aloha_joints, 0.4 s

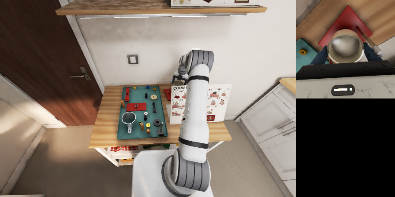R joints 13 54 71 0 56 17, 713 -148 981, -1 0 -100, -50 -86 0, 89. Torso joints 610. Base. Head -2 50. Camera 2 147 1638, 65 -2 -76, -4 -100 0
[0.222, 0.941, 1.238, 0.000, 0.969, 0.304, 0.81, 0.610, 0.000, 0.000, 0.000, -0.037, 0.867]

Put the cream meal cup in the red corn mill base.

[0.222, 1.009, 1.246, 0.000, 0.891, 0.304, 0.72, 0.610, 0.000, 0.000, 0.000, -0.038, 0.867]
